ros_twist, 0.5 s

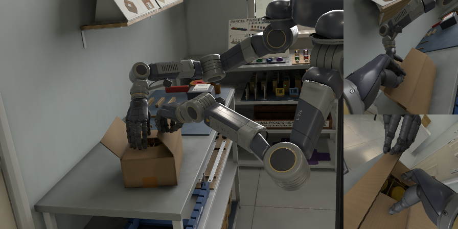R 586 -153 121, 0 1 -100, 18 98 1, 96, tips 16 -12 123, 21 104 125, 5 107 125, -13 107 122, -28 103 103. L 497 -77 175, 24 -44 -87, -40 77 -50, 0, tips 13 -43 122, 22 -50 126, 4 -51 126, -12 -50 121, -28 -54 110. Base. Camera 546 1188 668, -4 -94 -33, -99 8 -11

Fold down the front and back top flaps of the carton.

right_twist: {linear: {x: 0.000, y: 0.000, z: 0.001}, angular: {x: 0.00, y: 0.00, z: -0.01}}
right_gripper: {position: 0.096}
right_thumb: {thumb_x: -0.003, thumb_y: -0.001, thumb_z: -0.001}
right_index: {index_x: 0.000, index_y: 0.000, index_z: 0.000}
right_middle: {middle_x: -0.002, middle_y: 0.000, middle_z: 0.001}
right_ring: {ring_x: 0.000, ring_y: 0.000, ring_z: 0.000}
right_little: {little_x: 0.000, little_y: 0.000, little_z: 0.000}
left_twist: {linear: {x: 0.068, y: -0.013, z: -0.071}, angular: {x: 0.00, y: 0.00, z: 0.00}}
left_gripper: {position: 0.000}
left_thumb: {thumb_x: 0.000, thumb_y: 0.000, thumb_z: 0.000}
left_index: {index_x: 0.000, index_y: 0.000, index_z: 0.000}
left_middle: {middle_x: 0.000, middle_y: 0.000, middle_z: 0.000}
left_ring: {ring_x: 0.000, ring_y: 0.000, ring_z: 0.000}
left_little: {little_x: 0.000, little_y: 0.000, little_z: 0.000}
cmd_vel: {linear: {x: 0.000, y: 0.000}, angular: {z: 0.000}}
